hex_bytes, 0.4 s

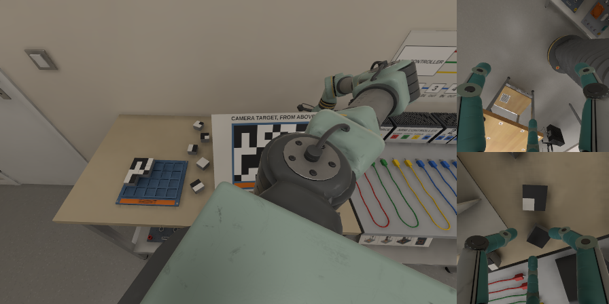R 383 606 613, 0 100 -1, 81 0 58, 60, tips 0 -38 146, 34 19 146, -33 19 146. L -474 263 -256, 0 100 0, 48 0 88, 142, tips 0 82 147, 71 -41 147, -71 -41 147. Base. Head -62 50. Camera 671, 0 77 64, 100 0 0

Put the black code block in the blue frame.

8037FB9287F081381C9F68008287F47D57E17F58317E97F4800800800800800800000800800800800800800800800800800800800800800
